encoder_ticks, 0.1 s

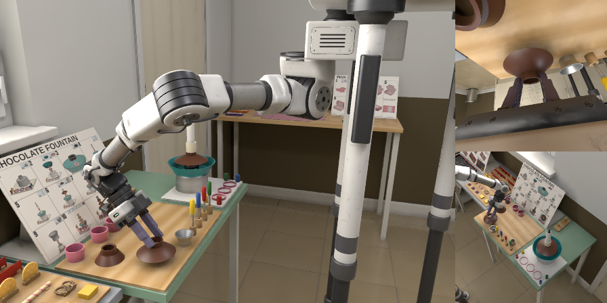R joints -58 98 126 92 65 89 -22, 588 180 69, -63 2 -78, -3 -100 0, 37. Torso joints 674. Base. Camera 176 947 562, 26 -92 -29, -96 -27 0
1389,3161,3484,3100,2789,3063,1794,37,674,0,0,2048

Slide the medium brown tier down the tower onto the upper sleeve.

1385,3191,3455,3126,2746,3079,1757,24,674,0,0,2048
